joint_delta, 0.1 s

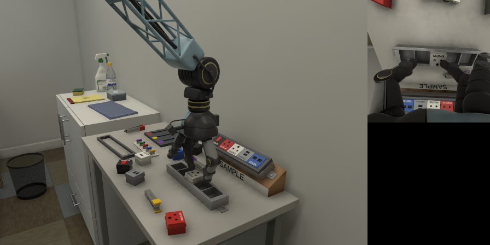R joints 32 56 22 81 -26 47 -81, 804 -252 72, 0 -2 -100, 17 98 -2, 57, tips 0 -41 176, 30 117 163, 0 39 178, -30 120 161. Torso joints 528. Camera 288 -789 459, 62 72 -32, 76 -65 -1

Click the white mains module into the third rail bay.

R495509491494493499504499t500501500i500508493m500500500r500505496
